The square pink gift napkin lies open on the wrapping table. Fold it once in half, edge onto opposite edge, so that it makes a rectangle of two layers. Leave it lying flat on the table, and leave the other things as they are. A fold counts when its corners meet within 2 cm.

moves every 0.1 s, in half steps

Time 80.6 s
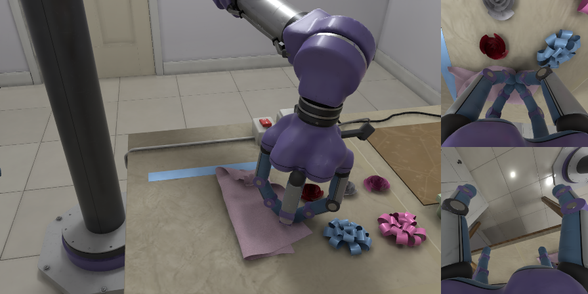C536 R406573325500600500584500555195t500390679i609500679m500609679r391500679 L527616364488599494593510464006t500515674i510501672m500489673r489501672

L498490499t500504504i507499506m500494506r493499506
L496488499t500498501i499499502m500501502r501500502
L495484496t500496501m500504501
L494484495t500495500i496500500m500505500r504500500
L495486496t500495500i495500500m500506500r505500500
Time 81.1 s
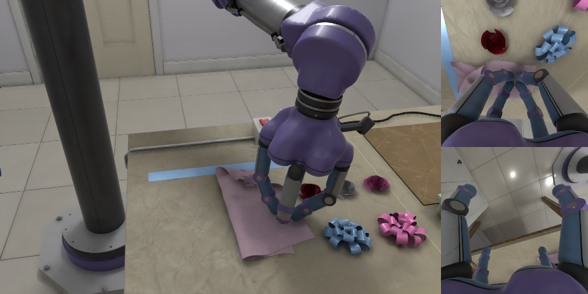C536 R406573325500600500584500555195t500390679i609500679m500609679r391500679 L526612364488599494593509464009t500515679i514500679m500486679r485500679

Lt500495500i495500500m500506500r505500500
Lt500495500i495500500m500506499r505500500
Lt500494499i493500499m500506498r507500499
Lt500496498i494500497m500507496r506500497
Lt500496497i493500496m500508496r507500496
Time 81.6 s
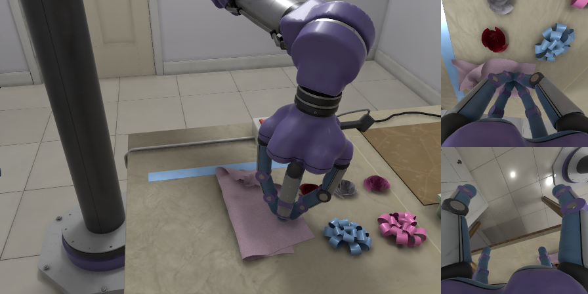C536 R406573325500600500584500555195t500390679i609500679m500609679r391500679 L525611363488599494593509464003t500511680i511500681m500489681r488500681

L498500499500496500500t500504499i502500498m500499498r498500498
L499500502502492501500t500516500i517500500m500480502r480500502
L499500502502490501500t500521500i523500499m500474499r478500500
L499500502502486501500t500523501i523500499m500476499r478500499
L497502503502484501500t500513499m500487498
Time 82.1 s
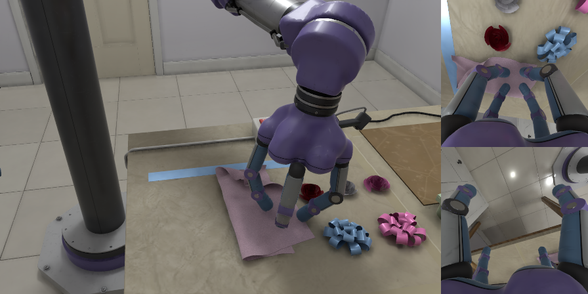C536 R406573325500600500584500555195t500390679i609500679m500609679r391500679 L525611364487599494595511471045t500532680i530500679m500468679r469500680

L497500503502482501500i507500500
L499500502503478503500
L499502504504476501500
L499502504504478501500
L496502505503478503500
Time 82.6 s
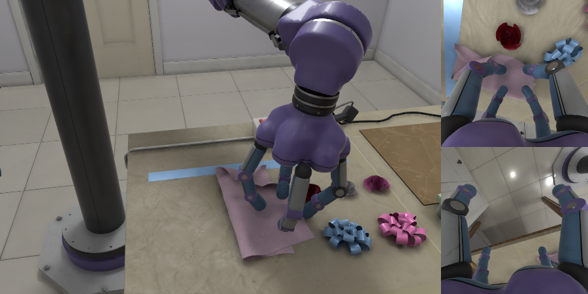C536 R406573325500600500584500555195t500390679i609500679m500609679r391500679 L524612365487599495599512491056t500538679i537500679m500462679r462500679

L497500503503478503500
L497500503503480503500
L499500502502484501500
L499502502502488501500
L500500503502490501500
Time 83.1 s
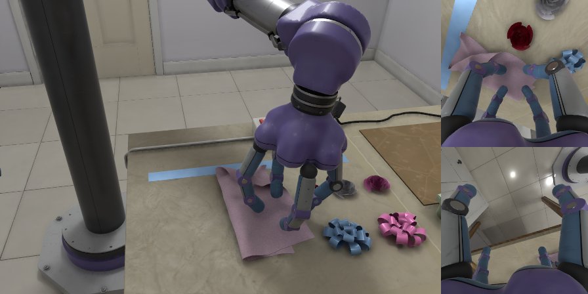C536 R406573325500600500584500555195t500390679i609500679m500609679r391500679 L524612365486599495599514508056t500538679i537500679m500462679r462500679

L500500500502492501500
L500504500
L500506500500498500500
L500506500
L500506500
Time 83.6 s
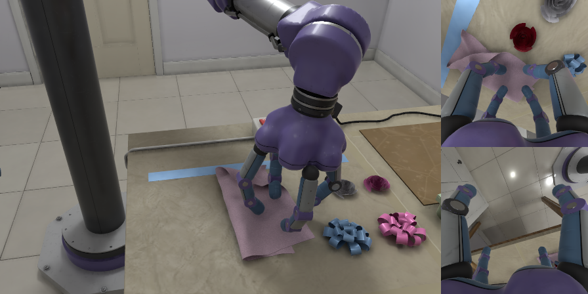C536 R406573325500600500584500555195t500390679i609500679m500609679r391500679 L524613365486599495598514512056t500538679i537500679m500462679r462500679

L500506500
hold
L500502500
hold
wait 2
L500502500
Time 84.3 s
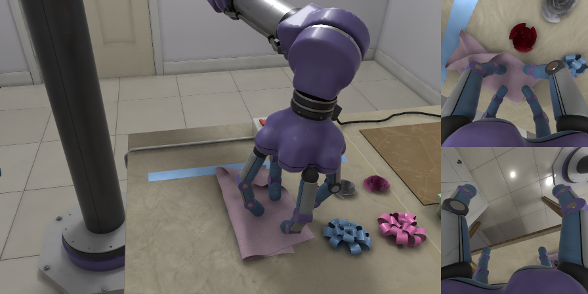C536 R406573325500600500584500555195t500390679i609500679m500609679r391500679 L524614365486599494598514512056t500538679i537500679m500462679r462500679

hold
L500502500
L500502500
L498502499
L497502497
L494504495
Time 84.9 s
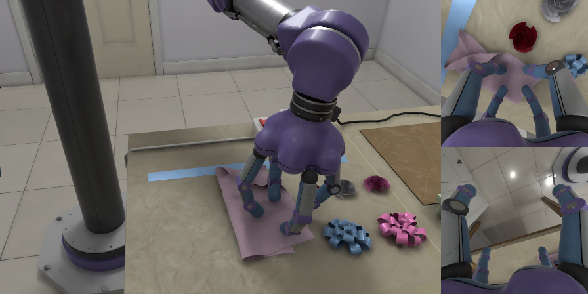C536 R406573325500600500584500555195t500390679i609500679m500609679r391500679 L524614365486599494598514512056t500538679i537500679m500462679r462500679

L494502492
L492502491
L489502491t500500501
L488502490
L489502488
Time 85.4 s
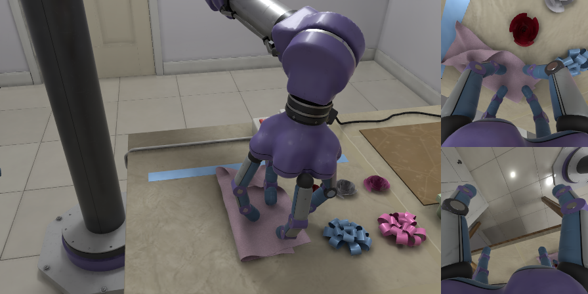C536 R406573325500600500584500555195t500390679i609500679m500609679r391500679 L521614363486599495598514512055t500537679i537500679m500462679r462500679

L489502488
L491502489
L491502489
L492502491
L492502494t500501500
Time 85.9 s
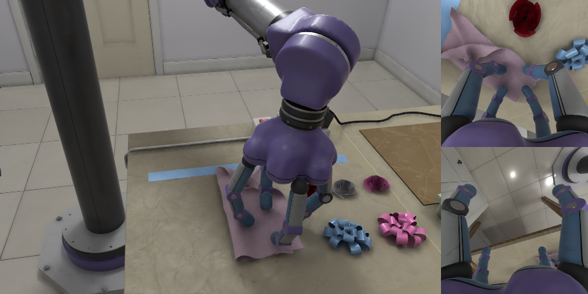C536 R406573325500600500584500555195t500390679i609500679m500609679r391500679 L519614360487599495598514512055t500537679i537500679m500462679r462500679

L492502494
Lt500501500
hold
hold
L498502499t500501501
L497502497
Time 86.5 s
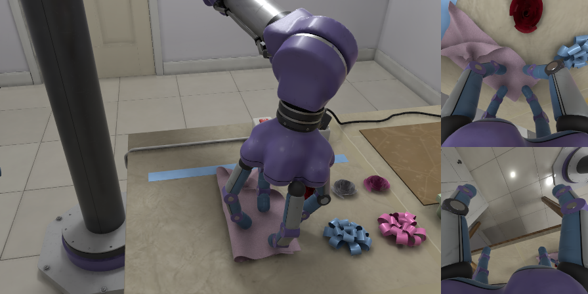C536 R406573325500600500584500555195t500390679i609500679m500609679r391500679 L518614359487599495598514512055t500538679i537500679m500462679r462500679

L495502496
L493502496
L493502496
L494502498t500501500
L497502497
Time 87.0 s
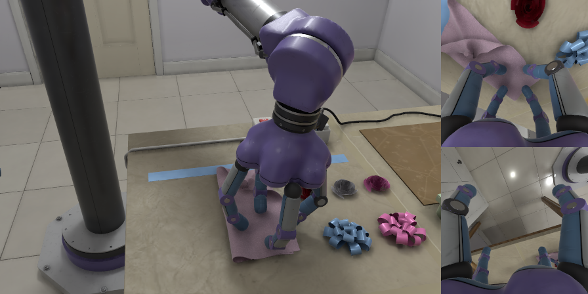C536 R406573325500600500584500555195t500390679i609500679m500609679r391500679 L517614358487599495598514512056t500538679i537500679m500462679r462500679

hold
L498502499
hold
hold
L500492500t500499500
L499486502t500494500i495500500m500505500r505500500
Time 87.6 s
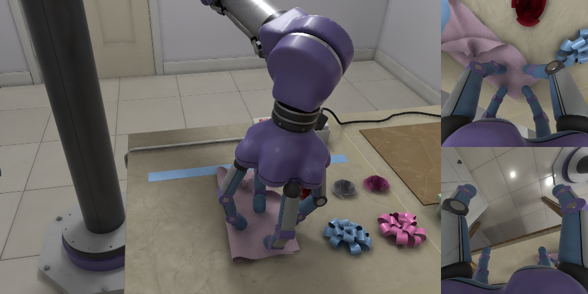C536 R406573325500600500584500555195t500390679i609500679m500609679r391500679 L516613358486599495598514512056t500538679i537500679m500462679r462500679

L502484501501504498500t500487500i489500500m500511500r511500500
L502486501503508497500t500488500i489500500m500511500r512500500
L497484500501512496500t500487500i488500500m500512500r512500500
L496484505502514494500i488500500m500512500r512500500
L494482508504518493500t500494500i495500500m500505500r505500500
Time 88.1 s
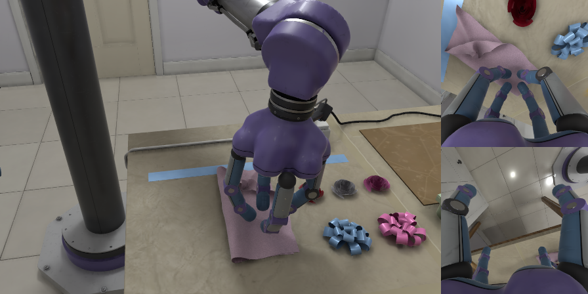C536 R406573325500600500584500555195t500390679i609500679m500609679r391500679 L516609359490599497599510503022t500520679i521500679m500479679r479500679

L491482511504522493500t500496500i494500500m500506500r506500500
L486484517504524493500t500494497i493500496m500507496r507500496
L486488522506526492500t500488494i483500491m500517491r517500491
L486492522506524492500t500500501i499500500m500501500r501500500
L485494521506522492500t500504502i504500503
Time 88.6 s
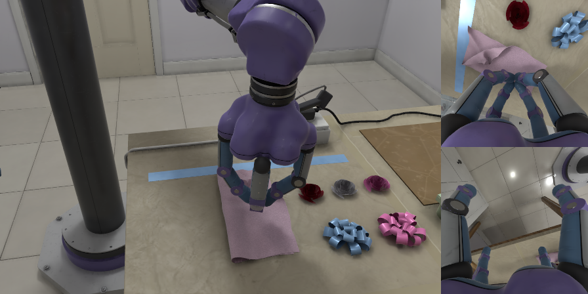C536 R406573325500600500584500555195t500390679i609500679m500609679r391500679 L513605364497600502598503481007t500514678i513500677m500487676r487500677

L486498520506520492500t500504502
L488498514507518495500
L491500513505514497500
L492500509503510497500
hold
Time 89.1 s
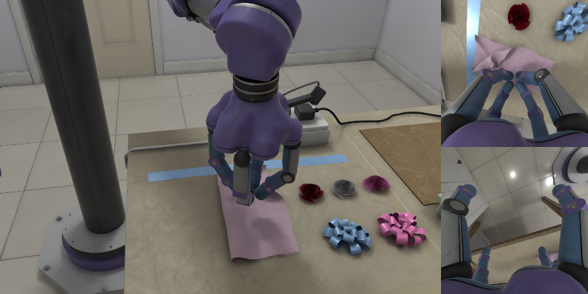C536 R406573325500600500584500555195t500390679i609500679m500609679r391500679 L510605367502600506595500468013t500517679i516500678m500484678r484500678

L499500502
hold
hold
L499506502
L499514502503498500500
L496522505
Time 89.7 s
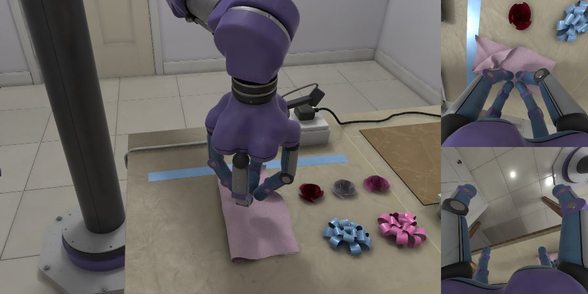C536 R406573325500600500584500555195t500390679i609500679m500609679r391500679 L510606368502600507595500469013t500517679i516500678m500484678r484500678

L496526505501496498500
L496528505501494498500
L497528503
L499522502502498501500
L499518502502498501500
